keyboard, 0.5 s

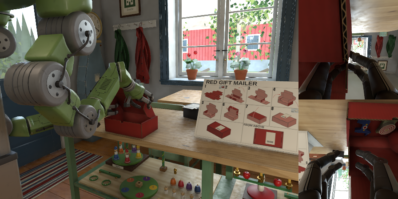R -31 238 1030, 40 67 62, -87 5 49, 37, tips 18 -27 147, 18 26 147, -18 26 146, -18 -25 147. L -202 290 1176, 59 12 80, -80 -6 60, 0, tips 18 4 146, 18 -8 145, -18 -7 145, -18 5 145. Base. Camera 403, -1 21 98, 100 3 0

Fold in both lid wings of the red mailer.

R> d36 r24 s31 k6 e11 j2 z15 thumb 0 -2 0 index 0 2 0 middle 0 1 0 ring 0 -2 0
